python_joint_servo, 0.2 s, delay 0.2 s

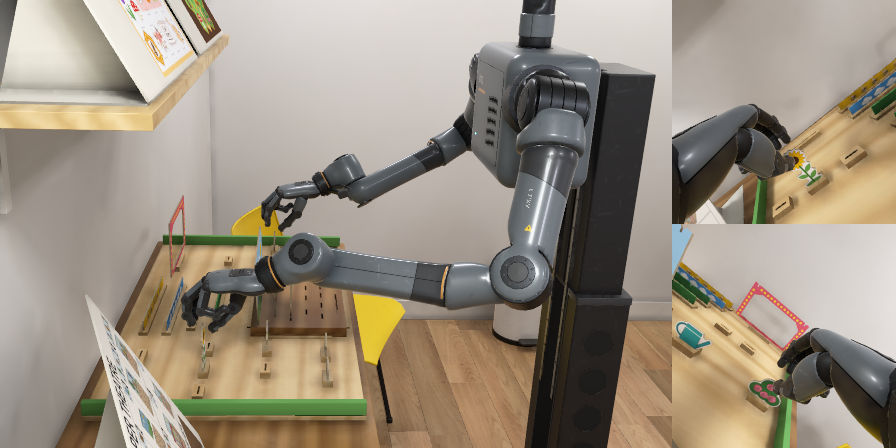R joints -11 56 -22 99 -10 -13 63, 547 -372 86, 41 4 -91, 91 9 41, 21, tips 17 36 124, 26 73 125, 6 73 125, -12 33 67. L joints 8 31 -24 94 -2 -34 39, 647 251 110, 40 -2 -91, -91 6 -41, 21, tips 17 -36 123, 26 -73 125, 6 -73 125, -12 -33 68. Torso joints 811. Base. Camera 486 1488 704, -4 -95 -31, -100 4 3
right.servo_j([-0.198, 0.977, -0.384, 1.733, -0.171, -0.221, 1.107])
right.gripper.move(0.021)
right.move_thumb(0.017, 0.036, 0.124)
right.move_index(0.026, 0.073, 0.125)
right.move_middle(0.006, 0.073, 0.125)
right.move_ring(-0.012, 0.033, 0.067)
left.servo_j([0.132, 0.544, -0.414, 1.645, -0.042, -0.591, 0.689])
left.gripper.move(0.021)
left.move_thumb(0.017, -0.036, 0.123)
left.move_index(0.026, -0.073, 0.125)
left.move_middle(0.006, -0.073, 0.125)
left.move_ring(-0.012, -0.033, 0.068)
torso.move(0.811)
base.move(0.000, 0.000, 0.000)

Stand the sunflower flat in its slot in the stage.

right.gripper.move(0.020)
right.move_thumb(0.017, 0.036, 0.123)
right.move_index(0.026, 0.074, 0.125)
right.move_ring(-0.012, 0.033, 0.068)
left.servo_j([0.127, 0.506, -0.412, 1.580, -0.080, -0.536, 0.691])
left.gripper.move(0.020)
